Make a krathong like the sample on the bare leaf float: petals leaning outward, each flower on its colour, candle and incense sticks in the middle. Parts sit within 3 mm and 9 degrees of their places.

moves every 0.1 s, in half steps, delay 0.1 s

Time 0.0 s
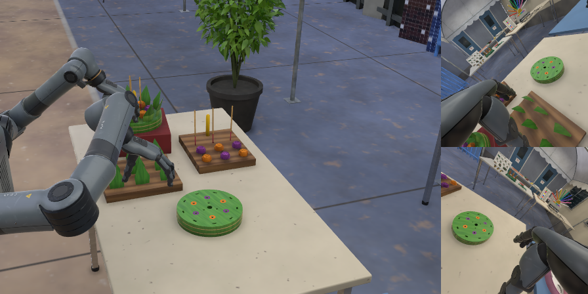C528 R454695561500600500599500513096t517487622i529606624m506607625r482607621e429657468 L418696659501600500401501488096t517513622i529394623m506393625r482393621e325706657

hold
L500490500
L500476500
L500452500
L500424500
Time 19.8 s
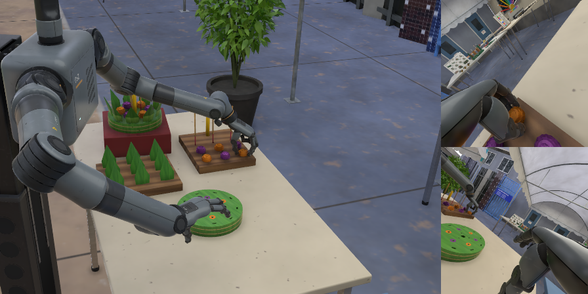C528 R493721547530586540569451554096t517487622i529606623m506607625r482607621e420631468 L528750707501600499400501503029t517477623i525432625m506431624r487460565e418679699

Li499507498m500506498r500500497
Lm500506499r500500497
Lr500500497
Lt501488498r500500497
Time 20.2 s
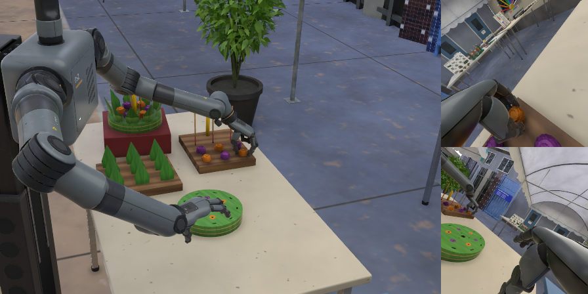C528 R493721547530586540569451554096t517487622i529606623m506607625r482607621e420631468 L528750707501600499400501503028t517476623i525432624m506432624r487460561e418679699

L500498500
L500486500r500499497
L500474500
L500460500
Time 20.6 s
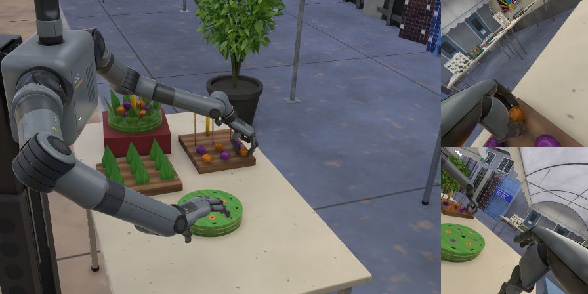C528 R493721547530586540569451554096t517487622i529606623m506607625r482607621e420631468 L528749707501600499400501503028t517476623i525432624m506432624r487459558e418678700

L499452498r500499499
L495456482
L490468461
L485476433
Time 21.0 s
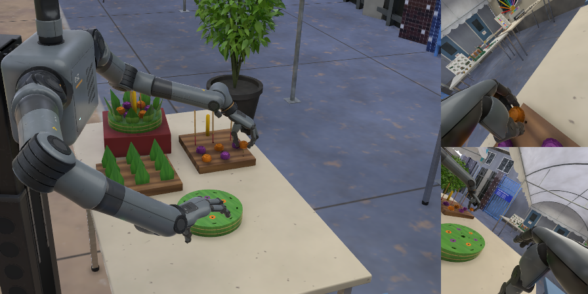C528 R493721547530586540569451554096t517487622i529606623m506607625r482607621e420631468 L527740704501600500400501503028t517476624i525432624m506432624r487458557e414676702

L480480404
L475486388
L474488382
L474490379
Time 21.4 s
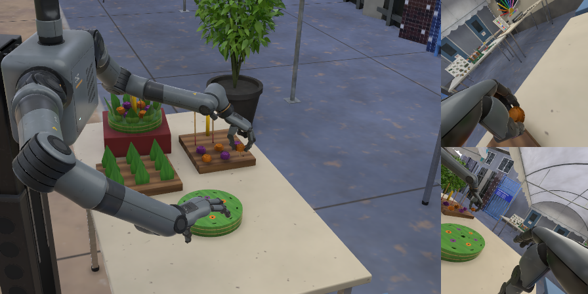C528 R493721547530586540569451554096t517487622i529606623m506607625r482607621e420631468 L523736684501600500400501503028t517476624i525432624m506432624r487458557e409682699

L474492379
L474494382
L472496380500502503500
L472496380
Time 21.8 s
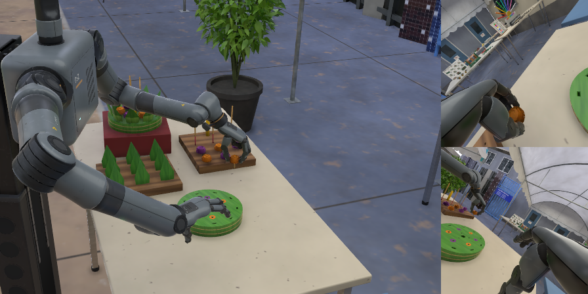C528 R493721547530586540569451554096t517487622i529606623m506607625r482607621e420631468 L517734658501600500400501503028t517476624i525432624m506432624r487458557e408689691

L475498381498500501500
L476502385e512526455
L476506395
L482514422
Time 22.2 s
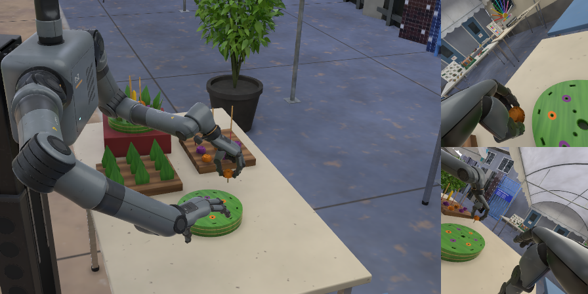C528 R493721547530586540569451554096t517487622i529606623m506607625r482607621e420631468 L511734633500600499400500503028t517476624i525432624m506432624r487458557e410695681

L489520449
L494526475
L497528492t502487497m500506498r500499500
L498518501
